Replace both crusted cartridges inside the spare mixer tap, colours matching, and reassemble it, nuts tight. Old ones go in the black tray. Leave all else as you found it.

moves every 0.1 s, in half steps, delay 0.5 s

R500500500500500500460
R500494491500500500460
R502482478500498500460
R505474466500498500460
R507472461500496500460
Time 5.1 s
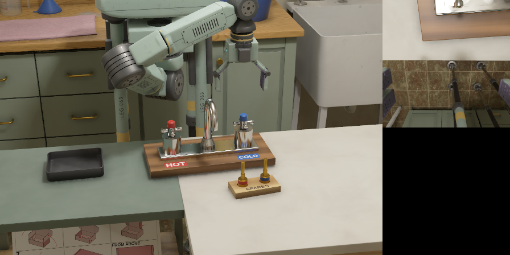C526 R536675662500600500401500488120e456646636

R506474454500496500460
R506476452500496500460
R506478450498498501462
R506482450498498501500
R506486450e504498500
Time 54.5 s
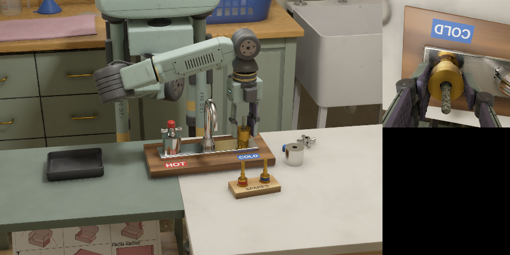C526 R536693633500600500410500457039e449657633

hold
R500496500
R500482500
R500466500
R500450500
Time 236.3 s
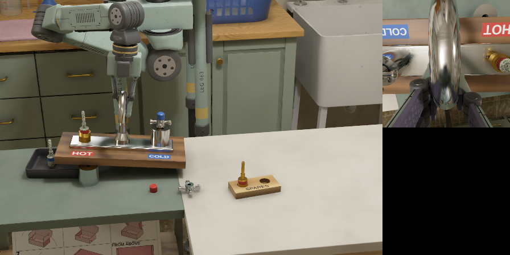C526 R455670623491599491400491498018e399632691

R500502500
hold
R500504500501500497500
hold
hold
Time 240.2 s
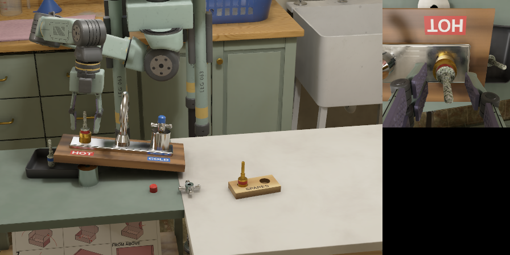C526 R430682622489599490401488498048e392642704

R497526499
R497518499
R499510498
R499504498
R500502500
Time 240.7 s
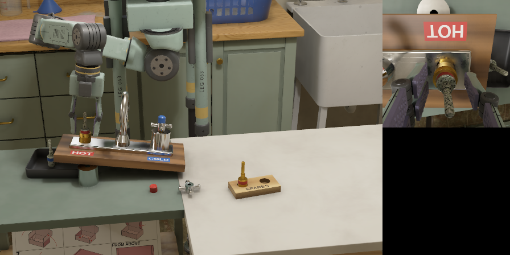C526 R430684622489599490401488498044e392643704

hold
hold
R500500500500500500477
hold
hold
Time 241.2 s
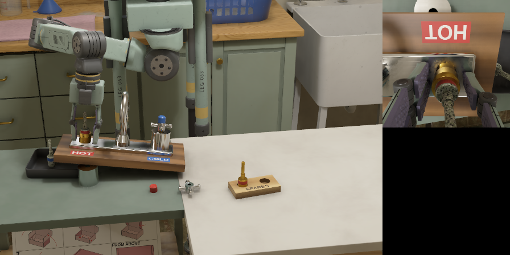C526 R429688621489599490401488498044e391645704

hold
hold
hold
hold
hold
R500498500
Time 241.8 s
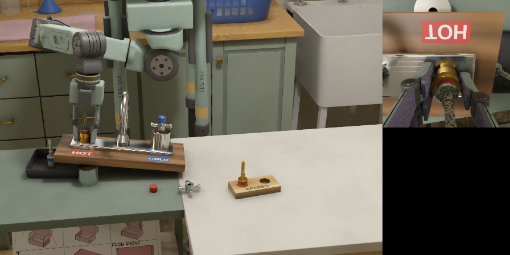C526 R429689622489599490401488498031e391645704

R500494500
R500490500
R502482499499500503500
R503476501
R503472501500500504500
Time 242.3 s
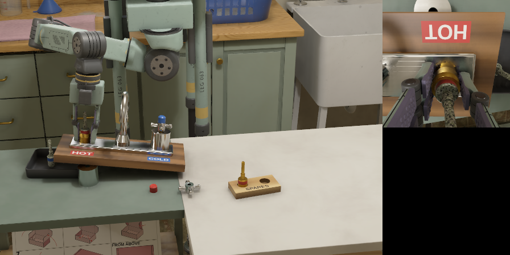C526 R429689622489599490401488498031e391645704

R505472502501500506500
R506472499503500510500
R506470499502498508500
R504472500501498506500
R503476501
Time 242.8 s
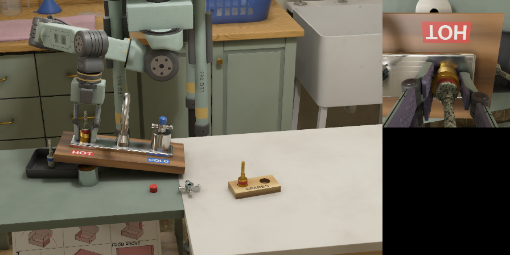C526 R430687621487599490401487498031e392644704

hold
hold
R501470502
hold
hold
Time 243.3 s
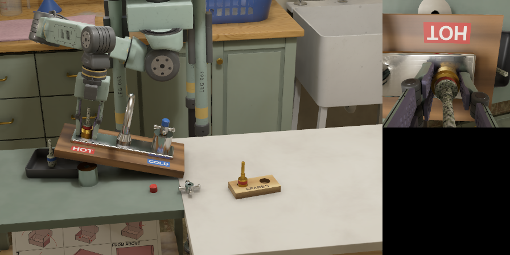C526 R431684621481598493402481498031e394639700

hold
R501482497499498498500
R503482492499496498500
R507482483499492498500
R511484478497488499500
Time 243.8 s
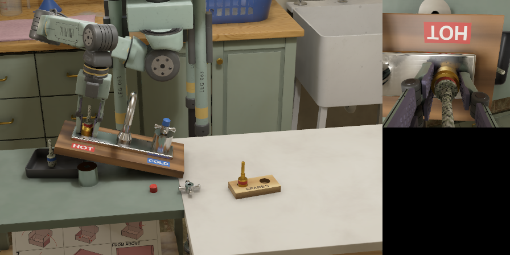C526 R432682621479598493402479497031e395637700

R518484475496486497500
R523486475498486496500
R532486474498486496500
R539488480498488496500
R544488484498488496500
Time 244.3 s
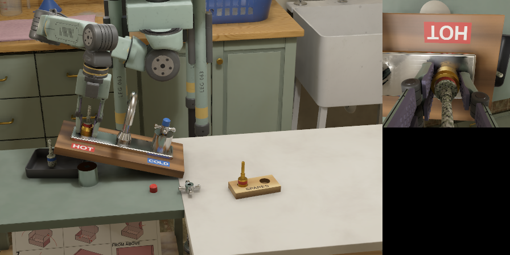C526 R431682619479598493402479494031e395637698

R544488489498490496500
R548488493498492496500
R551488498498494496500
R553488506
R550488510498498496500e509490486
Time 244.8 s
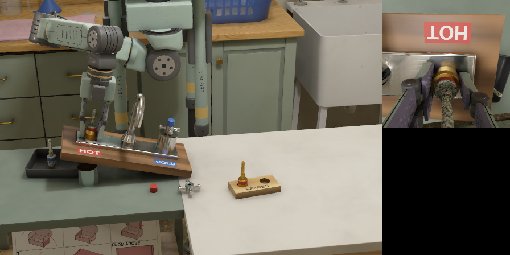C526 R436682612480597491404478483031e396637690

R551488512e511488486
R551488512e511488486
R553488515e512488485
R550488514e511490486
R545486513e511490486
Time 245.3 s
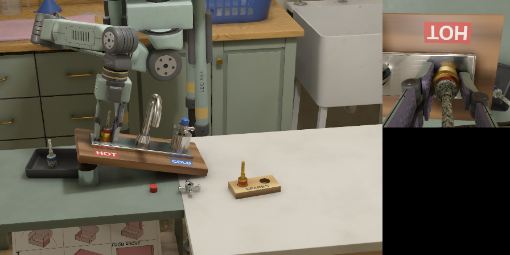C526 R446682610480597489405478477031e399636684

R540486511e509492486
R530488509e505496493
R522488507e503498496
R513488504e500498500
Re499496503
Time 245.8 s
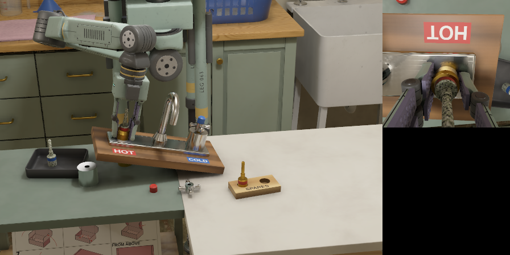C526 R457682613480597489405478477031e402633680

hold
hold
R522488507500498496500
R534488509
R547490512
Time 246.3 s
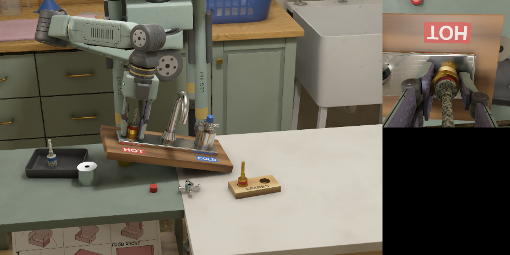C526 R462682614480597489405478477031e404631677

R552490514
R555492514501498493500
R555494514
R553496515501498493500
R552498518500500491500e509516470
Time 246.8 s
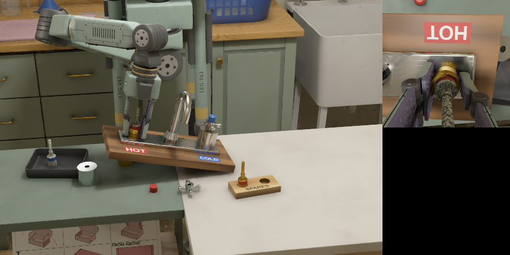C526 R464682614480597489405478477031e405631676

R552498518500500491500e508530462
R552498518501500493500
R550496522501502493500
R545496522501502493500
R537496519501502493500
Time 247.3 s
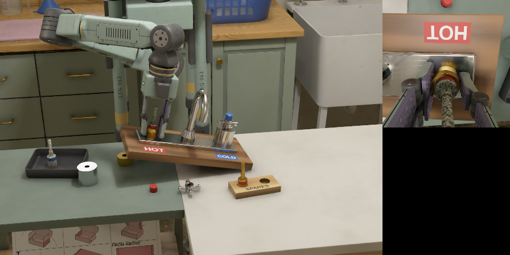C526 R476683617482598489405480477031e409629670

R532496517501502493500
R523492515
R517490511500500496500
hold
hold
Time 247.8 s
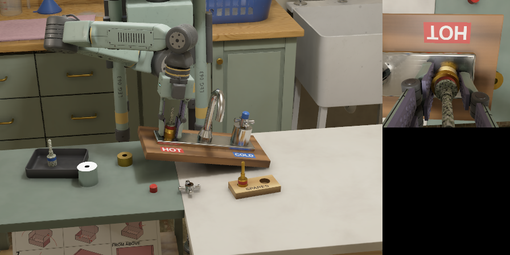C526 R487685621485598490404484479031e413632662

R507488505
hold
R507490505
R500496504501500493500
R493506504501500488500
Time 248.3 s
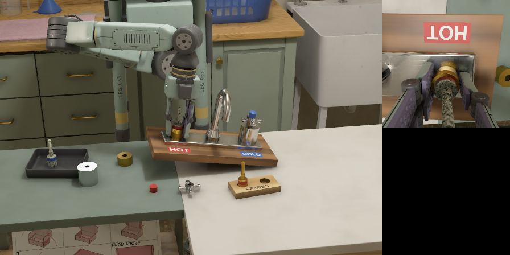C526 R491686623487599491403486481031e414632661

R488514502502500486500
R489516501503500485500
R490514503502500486500
R492510502503500487500
R495506503502498490500
R496504502502498490500
R496500502
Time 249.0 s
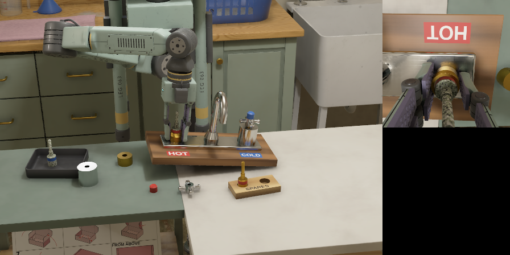C526 R489690623493599492402491481031e410636663

R496498502
R499496503501500497500
R499494503
R499492503
hold
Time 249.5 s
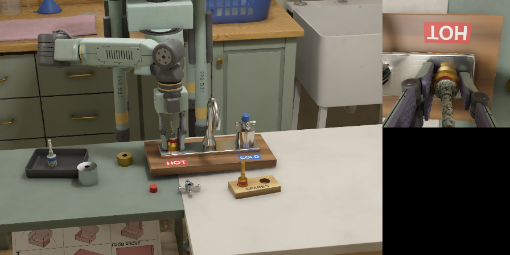C526 R487696623502600493402501481031e405645666

hold
R501508502499500498511
hold
R499506503502500499500
hold
hold
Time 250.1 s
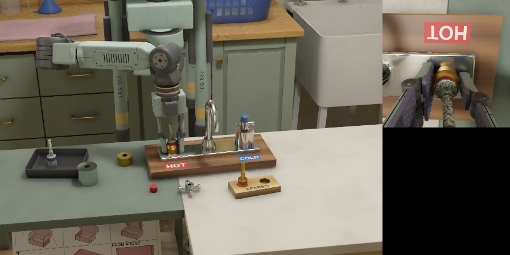C526 R487698623504600494402503481031e404647666

R500504500
hold
hold
R500492500504500503500
R500480500507500505500
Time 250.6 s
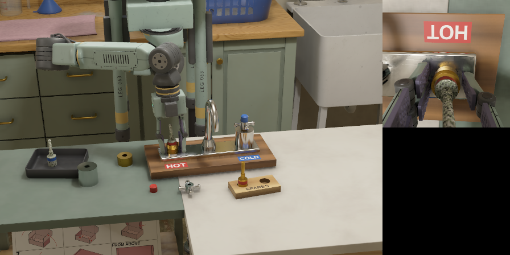C526 R487698623505600494402504481042e403647667

R500474500508500507500
R500476500508500507500
R500486500
hold
hold
R499494498500500500494
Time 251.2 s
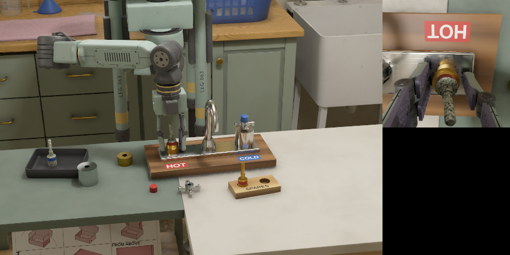C526 R487696623503600497402502481042e405646665

R500488496
R501490497
R502496499
hold
hold
hold
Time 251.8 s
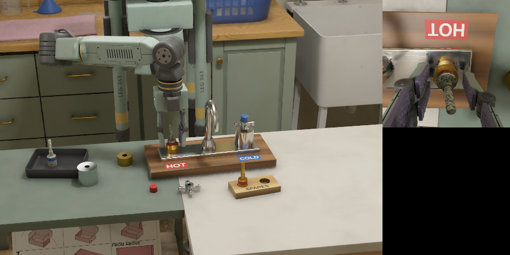C526 R487693623500600500402500481041e407643663

hold
R500500500500500500475
hold
hold
R500498500
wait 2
